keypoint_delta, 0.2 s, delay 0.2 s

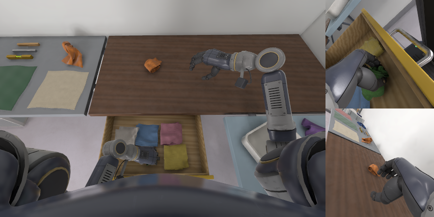R 150 430 387, -33 92 21, -78 -39 49, 50, tips 15 14 124, 21 79 125, 4 80 125, -13 80 122, -28 82 109. L -66 714 66, 0 100 0, -100 0 7, 17, tips 16 -30 124, 21 -62 125, 4 -62 126, -13 -57 122, -27 -58 109. Base. Head 0 63. Camera 1413, 0 89 45, 100 0 0

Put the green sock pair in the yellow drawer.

R500501499496498503503501498t500500500i499500500m500500500r500500500l500500499 L498503499497499500506499499t499501500i500498500m500498500r500497500l499497501 E500500
